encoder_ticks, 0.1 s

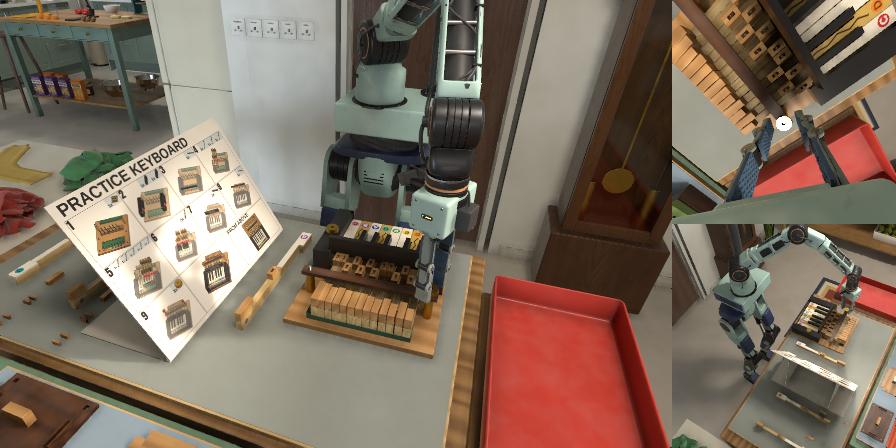R joints -38 54 -22 80 23 51 120, 564 250 104, 0 1 -100, -94 34 0, 40. Torso joints 437. Base. Camera 1150 294 579, -79 -30 -54, -35 94 0
1611,2657,1803,2956,2309,2626,3416,40,437,0,0,2048

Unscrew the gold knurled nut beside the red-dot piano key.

1610,2653,1803,2964,2310,2617,3414,11,437,0,0,2048
